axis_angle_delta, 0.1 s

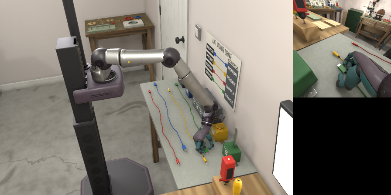R 514 -350 -3, 16 -42 -89, -94 -35 0, 16, tips 17 25 106, 17 69 108, 6 43 74, -10 40 66, -21 39 60. Base. Camera 83 -1287 1044, 12 82 -56, 98 -19 -7

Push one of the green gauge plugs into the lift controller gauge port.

position: 0.0 0.0 -0.1; gripper: 0.9; thumb: 0.1 0.4 0.0; index: 0.1 -0.5 0.0; middle: 0.1 0.0 0.0; ring: 0.0 0.0 -0.1; little: 0.1 0.0 0.0
